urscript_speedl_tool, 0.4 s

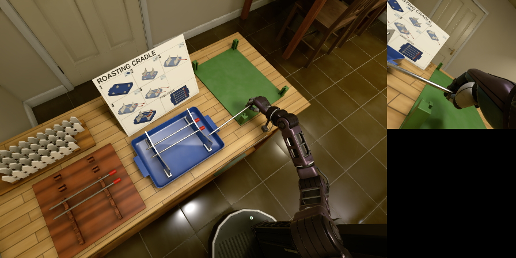R 307 822 499, -33 87 36, -41 -47 78, 0, tips 13 41 101, 20 41 104, 4 41 104, -8 37 47, -18 35 42. Base. Camera 1695, 6 91 42, 100 -6 0

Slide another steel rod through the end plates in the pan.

speedl(in_tool([0.018, -0.004, 0.004, -0.02, 0.01, 0.10]), a=5)
rq_move(255)
set_thumb([0.000, 0.000, 0.000])
set_index([0.000, -0.004, 0.000])
set_middle([0.000, 0.000, 0.000])
set_ring([0.000, 0.000, 0.000])
set_little([0.000, 0.000, 0.000])
set_base([0.000, 0.000, 0.000])
